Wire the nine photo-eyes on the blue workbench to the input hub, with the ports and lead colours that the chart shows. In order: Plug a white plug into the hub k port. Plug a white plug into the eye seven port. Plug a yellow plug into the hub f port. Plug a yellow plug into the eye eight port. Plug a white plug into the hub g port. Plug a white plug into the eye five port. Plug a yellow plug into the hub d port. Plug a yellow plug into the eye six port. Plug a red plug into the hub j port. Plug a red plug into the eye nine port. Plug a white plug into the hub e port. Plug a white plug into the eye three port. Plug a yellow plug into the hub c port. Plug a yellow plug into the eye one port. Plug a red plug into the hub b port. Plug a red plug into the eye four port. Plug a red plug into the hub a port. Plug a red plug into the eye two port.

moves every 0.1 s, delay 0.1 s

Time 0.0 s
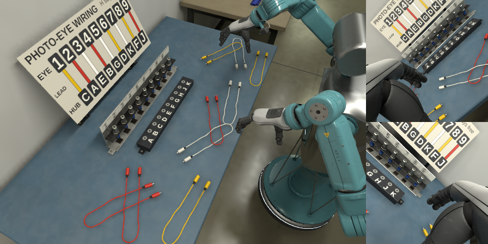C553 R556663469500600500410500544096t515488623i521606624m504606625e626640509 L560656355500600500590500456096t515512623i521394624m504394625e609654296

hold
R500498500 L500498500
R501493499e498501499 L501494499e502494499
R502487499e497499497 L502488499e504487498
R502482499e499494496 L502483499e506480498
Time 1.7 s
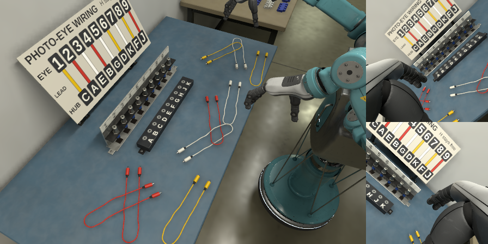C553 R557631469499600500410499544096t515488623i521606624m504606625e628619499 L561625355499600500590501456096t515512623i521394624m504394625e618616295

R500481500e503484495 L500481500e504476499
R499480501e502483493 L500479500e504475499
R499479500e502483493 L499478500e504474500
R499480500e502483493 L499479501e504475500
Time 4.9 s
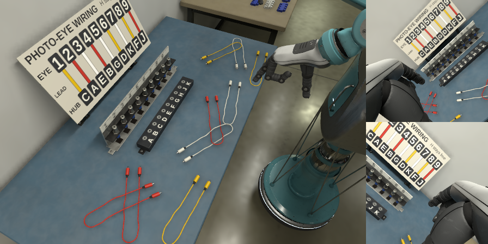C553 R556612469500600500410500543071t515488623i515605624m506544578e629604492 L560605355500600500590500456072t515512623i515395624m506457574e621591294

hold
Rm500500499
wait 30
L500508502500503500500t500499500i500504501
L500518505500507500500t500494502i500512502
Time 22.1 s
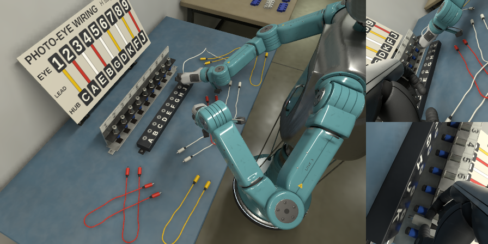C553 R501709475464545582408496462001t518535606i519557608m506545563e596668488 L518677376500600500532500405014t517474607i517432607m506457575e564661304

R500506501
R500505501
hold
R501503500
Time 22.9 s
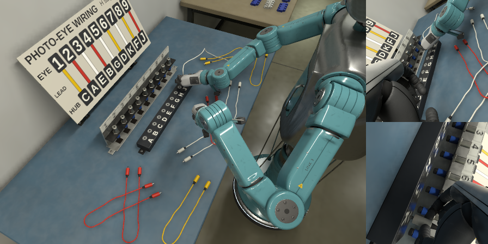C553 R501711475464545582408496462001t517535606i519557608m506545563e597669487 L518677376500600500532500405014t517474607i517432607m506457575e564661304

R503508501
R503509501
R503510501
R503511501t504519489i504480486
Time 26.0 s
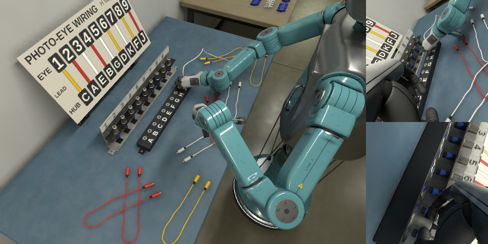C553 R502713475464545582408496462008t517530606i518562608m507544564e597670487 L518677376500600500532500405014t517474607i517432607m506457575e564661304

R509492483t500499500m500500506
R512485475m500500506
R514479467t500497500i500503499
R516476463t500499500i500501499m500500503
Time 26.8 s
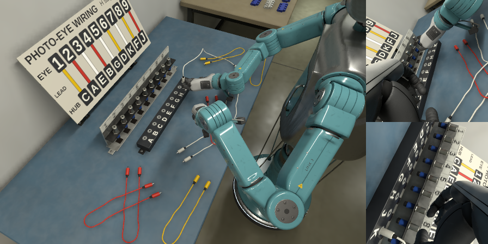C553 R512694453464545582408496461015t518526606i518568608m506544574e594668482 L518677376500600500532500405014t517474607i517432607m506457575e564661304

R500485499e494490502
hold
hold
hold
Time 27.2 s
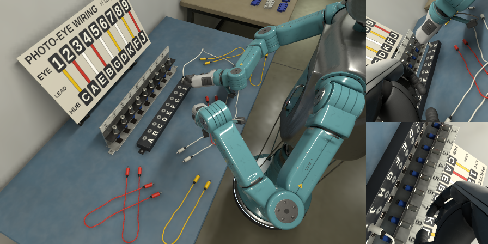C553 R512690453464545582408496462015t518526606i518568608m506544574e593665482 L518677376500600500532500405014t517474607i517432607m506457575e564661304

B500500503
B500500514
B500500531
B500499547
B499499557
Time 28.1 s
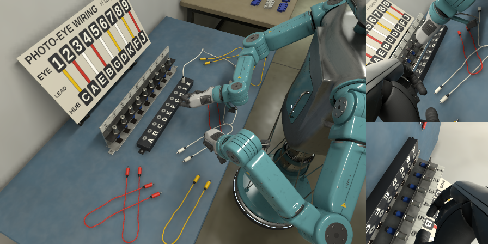C553 R505690420445544571420496440015t518526606i518568608m506544574e575665467 L530677347500600500555500416014t517474607i517432607m506457575e595661287

B500500519
hold
hold
hold
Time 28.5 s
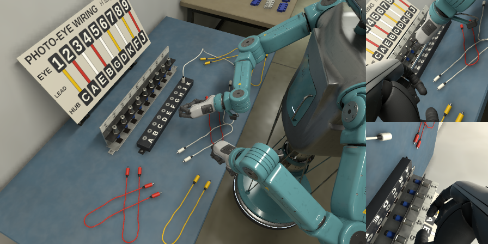C553 R505690413441545568423496436015t518526606i518568608m506544574e573665465 L533677341500600500559500419014t517474607i517432607m506457575e599661286

hold
R501500501
R504501507497497497500
R508503516493494493500
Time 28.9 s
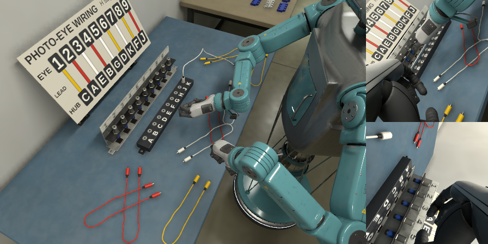C553 R505690413441545567423496436015t518526606i518568608m506544574e573665467 L533677341500600500559500419014t517474607i517432607m506457575e598661286

R514505527488490488500
R519506536485486484500
R522507542484484481500e520496574
R523507544485484479500e524488572
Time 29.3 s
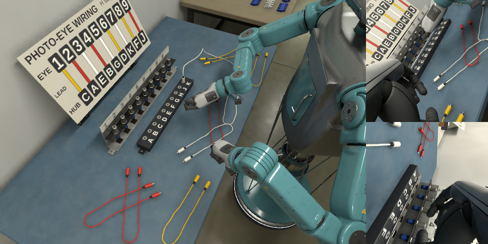C553 R512693425442567546435497424015t518526606i518568608m506544574e579666494 L533677341500600500559500419014t517474607i517432607m506457575e599661286

R524505545486484478500e528481567
R525505547487484478500e531475561
R525505549488485477500
R524506549489485476500
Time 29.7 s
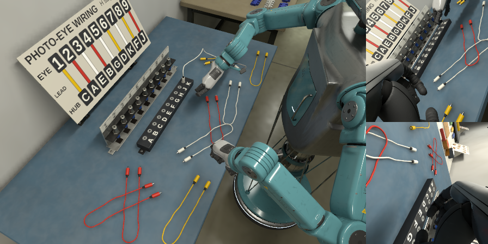C553 R523697444460590519454498411015t518526606i518568608m506544574e592657520 L533677341500600500559500419014t517474607i517432607m506457575e599661286

R523505549491485476500
R523505548492485476500
R523506547493485475500
R523507547495485475500
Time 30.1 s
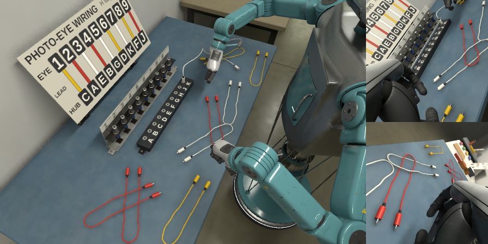C553 R535700464491600501475499403015t518526606i518568608m506544574e600649530 L533677341500600500559500419014t517474607i517432607m506457575e599661286

R523509546496485475500
R524511545498485475500
R524514544499486477500
R523518543500487479500
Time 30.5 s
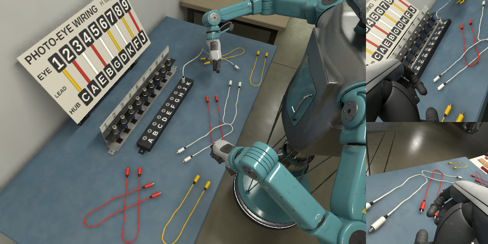C553 R545703481523597498493499400015t518526606i518568608m506544574e599650529 L533677341500600500559500419014t517474607i517432607m506457575e599661286

R523522541502488480500
R522522539503489482500
R518517531503491486500
R512512521502494490500
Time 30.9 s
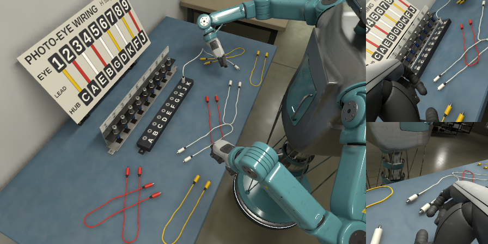C553 R557712501551586505512499401015t518526606i518568608m506544574e593653523 L533677341500600500559500419014t517474607i517432607m506457575e599661286

R506506510502496494500
R502502503
hold
hold
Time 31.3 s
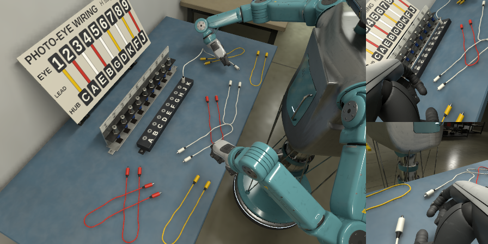C553 R560714505557582509516500401015t518526606i518568608m506544574e591654521 L533677341500600500559500419014t517474607i517432607m506457575e599661286

R500494501500505500500
R501487503500511500500
R503479507500518500500e520488522
R504474509500524500500
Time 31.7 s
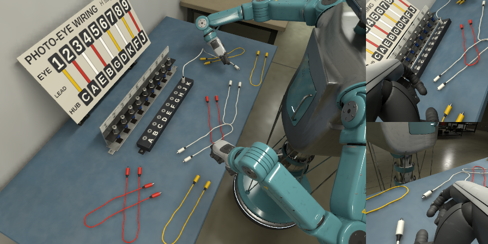C553 R560710506557582503505500400015t518526606i518568608m506544574e596651526 L533677341500600500559500419014t517474607i517432607m506457575e599661286

R505479510500527500500
R506488511499528500500
R506495511499529500500
R506499511500529500500
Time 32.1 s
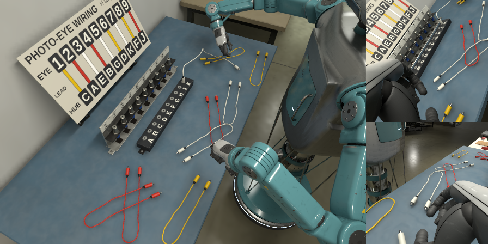C553 R562703509555582484471500404015t518526606i518568608m506544574e607648534 L533677341500600500559500419014t517474607i517432607m506457575e598661286

R507502511500528500500
R507505511499528500500
R507515511499528500500
R507525510500526500500
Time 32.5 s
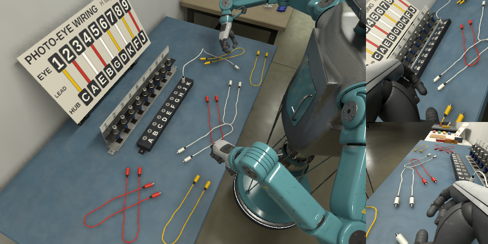C553 R564703513543582462434500425015t518526606i518568608m506544574e623644541 L533677341500600500559500419014t517474607i517432607m506457575e598661286

R506525509500521501500
R505520506500514501500
R503511503500507500500
R501504501
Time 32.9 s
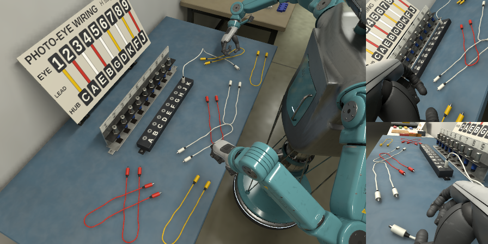C553 R566713516528582450413500450015t518526606i518568608m506544574e633641542 L533677341500600500559500419014t517474607i517432607m506457575e598661286

hold
hold
R502503496
R504506491
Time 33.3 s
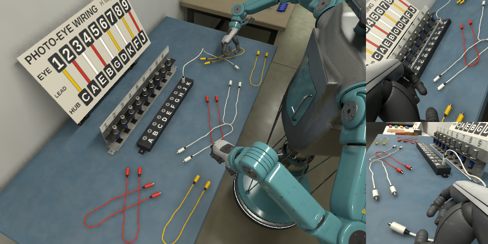C553 R567714516528582450413500451015t518526606i518568608m506544574e633642542 L533677341500600500559500419014t517474607i517432607m506457575e598661286

R507511485500501500500
R510516482
R510518482
R508517485
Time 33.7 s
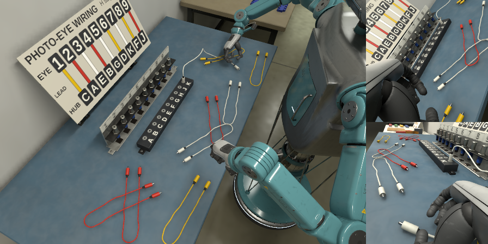C553 R570720510528582450412500452015t518526606i518568608m506544574e635642542 L533677341500600500559500419014t517474607i517432607m506457575e598661286

R506515489e498502499
R504512494
R501508498
R500505500
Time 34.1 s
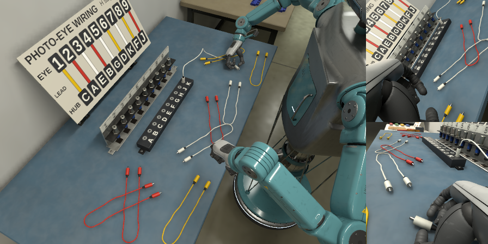C553 R572726505528582449412500452015t518526606i518568608m506544574e634644542 L533677341500600500559500419014t517474607i517432607m506457575e599661286

hold
R500501500i499500500
Rt499501500
hold
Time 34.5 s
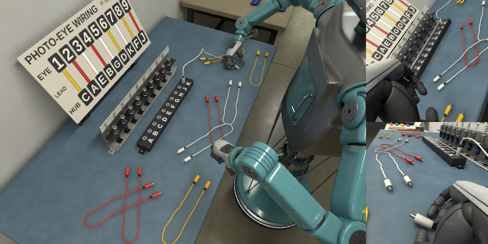C553 R572726505528582449412500452015t518526606i517568608m506544574e634644542 L533677341500600500559500419014t517474607i517432607m506457575e599661286

hold
hold
R500500500t500503500i500497500
Rt500505500i501495500
hold
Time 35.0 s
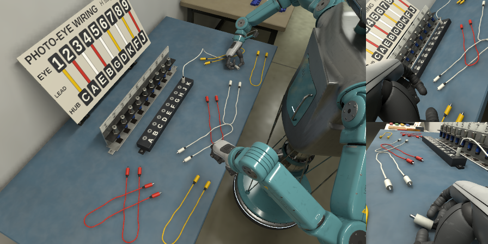C553 R572726505528582450412500452011t518529606i518565608m507544574e634644542 L533677341500600500559500419014t517474607i517432607m506457575e599661286

Ri501495500
Ri500495500
Rt500502500i500495500
Rt500503500i500495500
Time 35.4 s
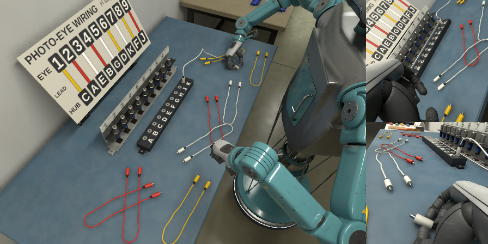C553 R572726505528582450412500452005t518532606i518559608m507544574e634644542 L533677341500600500559500419014t517474607i517432607m506457575e599661286

Rt500502500i500499500
Rt500506497i501493496m500500499
Rt502514492i503486491m500500497
R500500500500501500500t502517490i504484489
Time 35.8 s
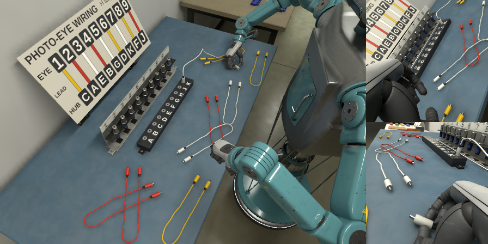C553 R572726505528582450412500452001t518534606i519557607m507544573e634644542 L533677341500600500559500419014t517474607i517432607m506457575e599661286

R500495500t501512494i502488493m500500497
R500489500t501507497i502492496m500500497
R498480499502499501500t501506497m500500497
R496472498506499503500i496493496m500500497
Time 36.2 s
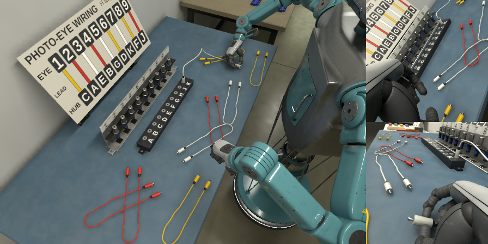C553 R572721505527583451412500452001t517534606i521557607m507544569e635641542 L533677341500600500559500419014t517474607i517432607m506457575e599661286

R491466494513499507500t502508496i499491495m500500497
R487463490519498511500t501507496i500492495m500500497
R484462488523498513500t501508496m500500497
R482462487525498515500t501507496m500500497
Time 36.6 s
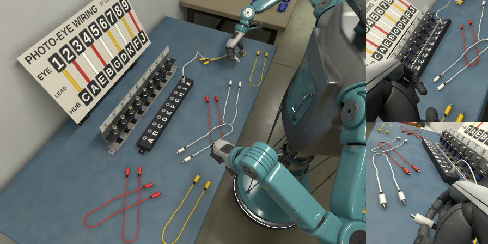C553 R566707503515596475413501450001t518534606i518557607m507544565e641630544 L533677341500600500559500419014t517474607i517432607m506457575e599661286

R481462486525498516500m500501498
R480463486525498516500
R479466486525497516500
R476470486524497516500
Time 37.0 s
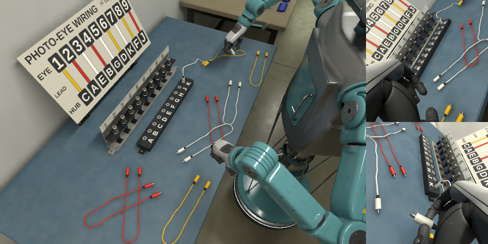C553 R557691498492599512416500446002t519534606i518557607m507545563e640629544 L533677341500600500559500419014t517474607i517432607m506457575e599661286

R468480484521495515500
R462490481518493514500
R458497479517492514500t500509495i502490494
R457501478516491514500t501511494i503488493e457529485
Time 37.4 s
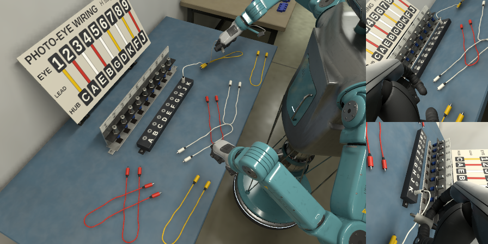C553 R540685491469587537421498439002t519534605i518557607m507545563e623642541 L533677342500600500559500419014t517474607i517432607m506457575e599661286

R457502478515490514500t501513493i503487492
R456503479514490514500t501515492i503485491
R456504479514490515500t502517490i504483489
R457504479513490515500i504483488
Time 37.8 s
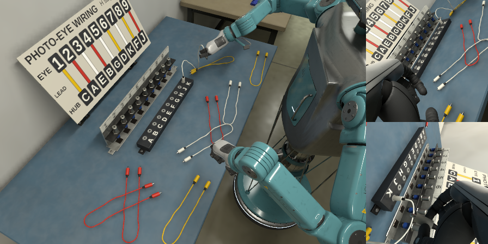C553 R520684482446569548431497428001t518535605i519557607m507545563e608652533 L533677341500600500559500419014t517474607i517432607m506457575e598661286

R457504479512490515500t502520489i504480488
R456505480510491514500
R456506480506492510500
R456506481503492505500e473503478
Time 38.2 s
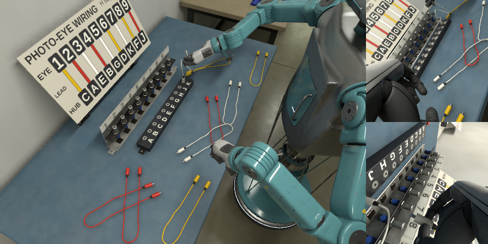C553 R500685473429550549441495419001t518535606i519556608m507545563e597659523 L533677341500600500559500419014t517474607i517432607m506457575e599661286

R455506481501492502500e471498477
R456506483500493501500e472496476
R462507490500495500500
R468506499500497500500i504480485
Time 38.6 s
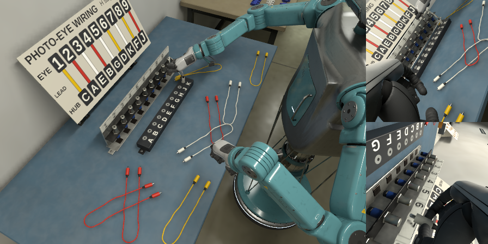C553 R482687465423548542449495414001t518535606i519556608m507545563e585658513 L533677341500600500559500419014t517474607i517432607m506457575e598661286

R473505506500498500500
R478504510
R484503509
R489502506t502518490i503482489m500500499
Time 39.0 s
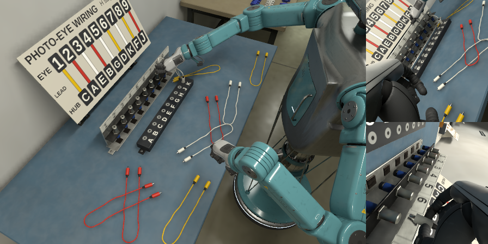C553 R472689468423548541450495413001t518535606i519556608m507545563e580655508 L533677341500600500559500419014t517474607i517432607m506457575e598661286

R494501504t501514493i502486492m500501498
Rt501510496i502489495
Ri502489494
Rm500500501
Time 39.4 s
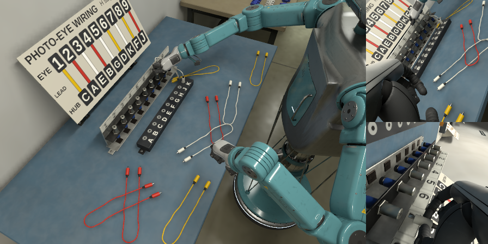C553 R470689469423548541451495413002t518534606i523556609m507546561e580655507 L533677341500600500559500419014t517474607i517432607m506457575e598661286

hold
hold
R500502500498500503500
R500504500497500506500
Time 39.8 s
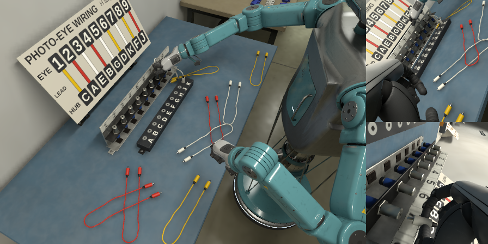C553 R470689469422548541451494413002t517534606i524556609m507546562e580655508 L533677341500600500559500419014t517474607i517432607m506457575e598661286

R500505501496500508500
R500505501496500509500
R500507501t502512494i497489493
R500507501499500502500t502511495
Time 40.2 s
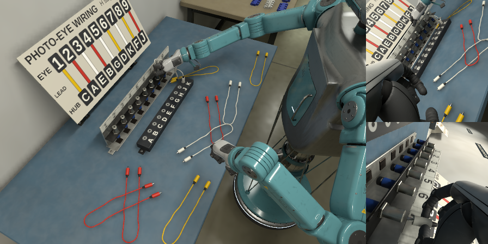C553 R470692470417541538452484414001t517534606i526556609m507546562e584665505 L533677341500600500559500419014t517474607i517432607m506457575e598661286

R500506501500500501500i495490494
R500505500i493492495
Ri495490494
R500502499t505513494i501487492
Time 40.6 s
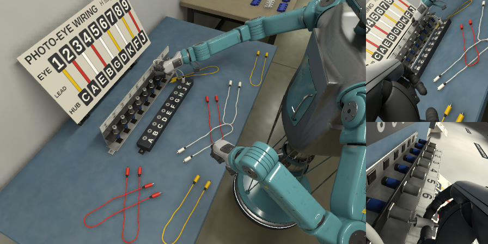C553 R470693470417540538452483414002t515535606i518557609m507546562e585666505 L534677342500600500559500419014t517474607i517432607m506457575e598661286

Rt505515492i504484490
Rt505517491i504483489
Rt506520488i505480486
R499500500t506522487i505479484
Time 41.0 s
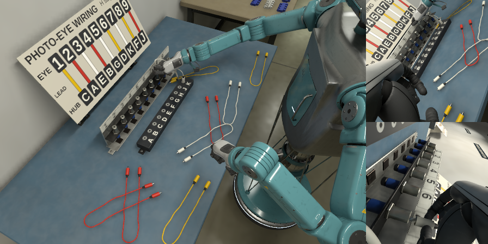C553 R470693470417540538452483414001t514535606i518556609m507546562e585666505 L533677341500600500559500419014t517474607i517432607m506457575e598661286

R499498500
R500496499i505479485
R500495499t505518490i504482488
R500496500t504514493i503486491m500500499
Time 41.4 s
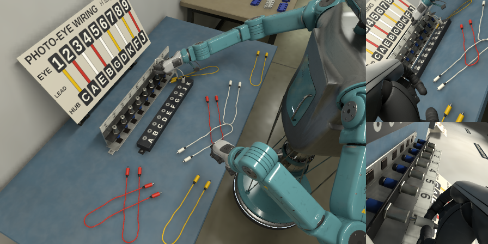C553 R470692470417541538452483414001t515535606i519556608m507546562e585665505 L533677341500600500559500419014t517474607i517432607m506457575e598661286

Rt503511495i502489494
hold
Rm500500501
R500500500
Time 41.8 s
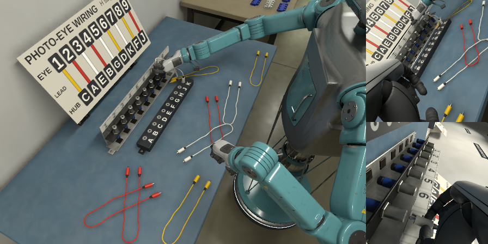C553 R470691470417541538452483414002t516534606i518557609m507546561e585665505 L533677341500600500559500419014t517474607i517432607m506457575e598661286

R501501500502500500500
R501502500504500500500
R501504500
R500505499501500500500
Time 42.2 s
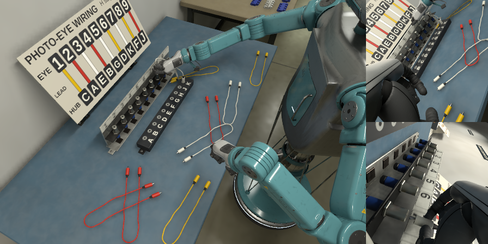C553 R471692470417539540452486413002t516534606i518557609m507546562e585665505 L533677341500600500559500419014t517474607i517432607m506457575e598661286

R500506500
R500506501
Rt503512494i503487492m500499500
Rt503514493i503485491
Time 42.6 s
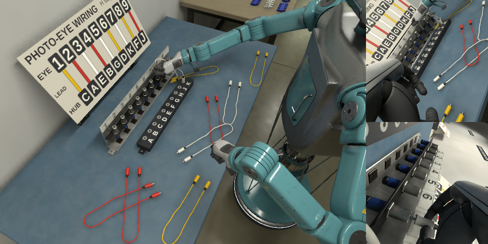C553 R470693470417539540452486413001t515535606i518557609m507546562e585666504 L534677341500600500559500419014t517474607i517432607m506457575e598661286

Rt504516492i504484489
Rt504518490i504482487
Rt505521488i505479485
R501502501t505521487
